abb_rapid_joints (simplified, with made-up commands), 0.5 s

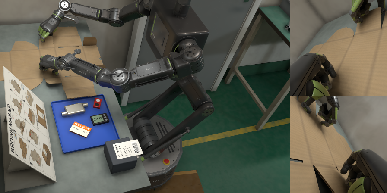R joints 23 37 6 68 82 -67 -80, 559 -423 811, 39 14 -91, 58 73 37, 26, tips 16 18 106, 16 75 108, 6 44 74, -10 40 66, -22 39 60. L joints 64 -6 -84 47 67 -28 3, 577 -210 805, 9 -21 -97, -62 76 -22, 26, tips 16 -18 106, 16 -75 107, 6 -43 74, -10 -40 66, -21 -39 60. Torso joints 410. Base. Camera 776 1087 2112, -36 -58 -73, -92 34 19
T_ROB_R: MoveAbsJ [22.8,36.8,6.3,67.6,82.2,-67.0,-80.0], v10, fine, tool0;
T_ROB_R: g_MoveTo 25.9;
T_ROB_R: Set_thumb [15.7,18.5,106.4];
T_ROB_R: Set_index [16.2,75.0,107.7];
T_ROB_R: Set_middle [6.1,43.8,74.3];
T_ROB_R: Set_ring [-10.1,40.3,66.4];
T_ROB_R: Set_little [-21.5,38.8,59.8];
T_ROB_L: MoveAbsJ [64.5,-6.2,-83.9,46.9,67.5,-28.2,3.0], v10, fine, tool0;
T_ROB_L: g_MoveTo 25.6;
T_ROB_L: Set_thumb [16.1,-18.5,106.5];
T_ROB_L: Set_index [16.5,-74.8,107.1];
T_ROB_L: Set_middle [5.9,-43.3,74.2];
T_ROB_L: Set_ring [-10.1,-39.9,66.3];
T_ROB_L: Set_little [-21.4,-38.7,59.5];
Set_torso [409.9];
Set_base [0.0,0.0,0.0];

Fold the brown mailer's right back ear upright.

T_ROB_R: MoveAbsJ [29.0,36.6,-1.4,74.9,75.0,-72.1,-56.3], v150, fine, tool0;
T_ROB_R: g_MoveTo 25.8;
T_ROB_R: Set_thumb [16.3,18.5,106.3];
T_ROB_R: Set_index [16.1,75.0,107.7];
T_ROB_R: Set_middle [6.1,43.8,73.6];
T_ROB_R: Set_ring [-10.2,40.6,66.0];
T_ROB_R: Set_little [-21.3,38.8,59.8];
T_ROB_L: MoveAbsJ [64.3,-6.4,-83.9,46.3,67.8,-28.1,2.4], v10, fine, tool0;
T_ROB_L: Set_thumb [16.5,-18.6,106.8];
T_ROB_L: Set_middle [5.9,-43.4,74.8];
T_ROB_L: Set_ring [-10.2,-40.1,66.2];
T_ROB_L: Set_little [-21.2,-38.7,59.4];
Set_base [0.0,-0.1,0.0];
